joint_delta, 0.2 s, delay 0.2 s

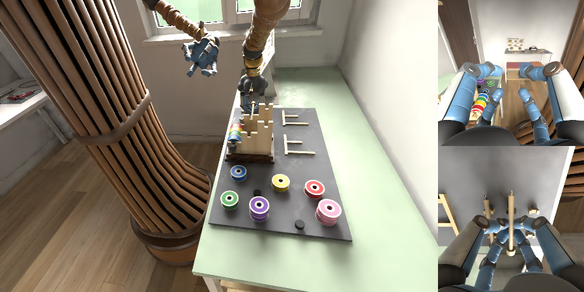R joints -8 72 -127 83 72 -53 -29, 460 173 53, 0 0 -100, -67 74 0, 16, tips 0 -18 179, 17 1 179, 0 18 179, -17 -1 178. L joints -63 -58 32 120 131 -62 21, 244 107 307, -5 -100 0, -71 4 71, 55, tips 0 38 179, 37 0 179, 0 -37 179, -38 0 179. Torso joints 541. Base. Camera 470 -690 602, -17 73 -66, 99 13 -11

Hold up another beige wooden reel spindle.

R519544508564510480522496t500501500i497497499m498498499r502503499 L500501499498500500499501t500500500i500500500m500500500r500500500 T501 B500500500
